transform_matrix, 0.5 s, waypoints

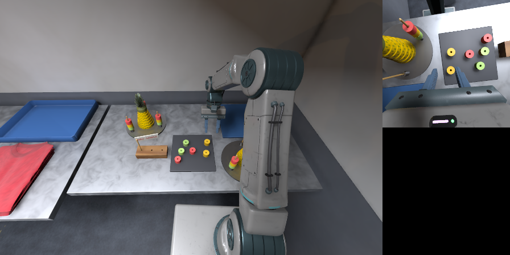R 504 70 137, -36 -1 -93, 0 100 -1, 44. Base. Camera 2 153 715, 67 3 -75, 4 -100 0
matrix: -0.934 -0.005 -0.356 0.504 -0.003 1.000 -0.007 0.070 0.356 -0.005 -0.934 0.137; gripper: 0.044
base: 0.000 0.000 0.000

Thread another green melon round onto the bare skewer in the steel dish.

matrix: -0.869 -0.008 -0.495 0.499 -0.004 1.000 -0.008 0.194 0.495 -0.005 -0.869 0.091
